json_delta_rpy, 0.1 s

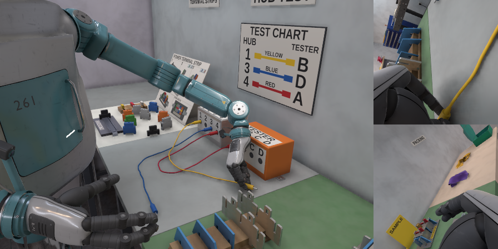R 408 -141 242, 53 84 -10, 83 -54 -10, 96, tips 15 -12 123, 21 106 124, 4 106 125. L 543 286 18, 44 -9 -89, 20 98 0, 1, tips 14 -33 124, 16 -56 126, 7 -44 70. Base. Camera 609 -445 512, -30 87 -38, 95 32 -2

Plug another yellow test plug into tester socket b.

{"left": {"position": {"x": 0.3, "y": 0.3, "z": 7.0}, "grip": 0.00, "thumb": {"thumb_x": 0.0, "thumb_y": 3.9, "thumb_z": 2.0}, "index": {"index_x": -1.1, "index_y": -4.1, "index_z": 2.1}, "middle": {"middle_x": 0.0, "middle_y": 0.0, "middle_z": -1.5}}}
